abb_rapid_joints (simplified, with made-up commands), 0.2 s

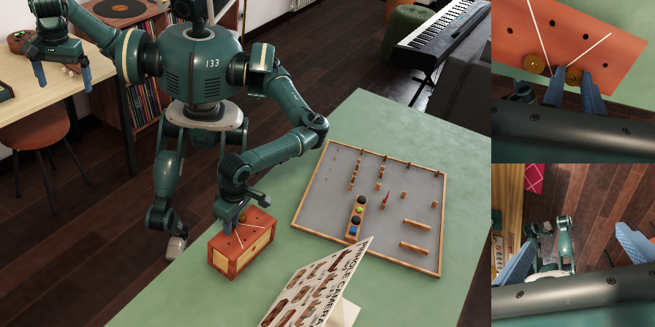R joints -18 139 42 92 -42 100 -148, 393 -276 395, 0 0 -100, 0 -100 0, 110. L joints 85 32 -81 76 -96 96 -73, 553 189 111, 0 0 -100, 90 -44 0, 22. Torso joints 335. Base. Camera 1289 248 976, -76 -4 -65, -11 99 7
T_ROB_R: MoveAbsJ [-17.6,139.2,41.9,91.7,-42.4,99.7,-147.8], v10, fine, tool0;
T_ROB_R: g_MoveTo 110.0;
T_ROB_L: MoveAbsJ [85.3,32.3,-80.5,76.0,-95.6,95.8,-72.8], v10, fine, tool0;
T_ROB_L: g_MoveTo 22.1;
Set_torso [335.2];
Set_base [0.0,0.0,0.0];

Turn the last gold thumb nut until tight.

T_ROB_R: MoveAbsJ [-17.7,139.3,41.9,91.7,-42.4,99.7,-147.8], v10, fine, tool0;
T_ROB_L: MoveAbsJ [85.6,32.2,-81.1,75.5,-95.0,95.7,-101.1], v20, fine, tool0;
T_ROB_L: g_MoveTo 0.1;
